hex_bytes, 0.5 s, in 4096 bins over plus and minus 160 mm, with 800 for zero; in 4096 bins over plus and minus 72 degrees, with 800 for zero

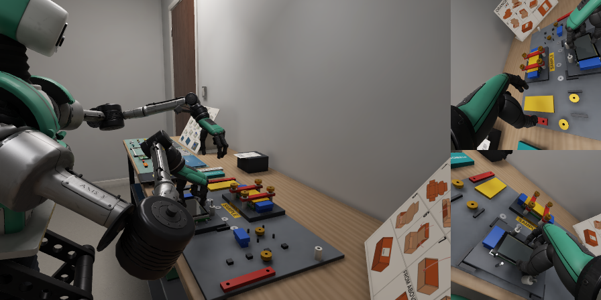R -94 341 753, -3 100 7, 91 0 42, 25, tips 15 19 124, 16 73 125, 6 45 62, -10 42 56, -22 42 51. L -50 253 1009, 1 100 0, -81 1 59, 65, tips 15 -7 124, 24 -87 125, 6 -87 125, -10 -40 66, -21 -39 60. Base. Camera 400, 0 23 97, 100 -1 0

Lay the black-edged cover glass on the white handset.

801806812800800800E597FA7E68077FA81F80A8008008148038107F680080080080080080080080080051A800800800800800800800800800800800800800800800800800800
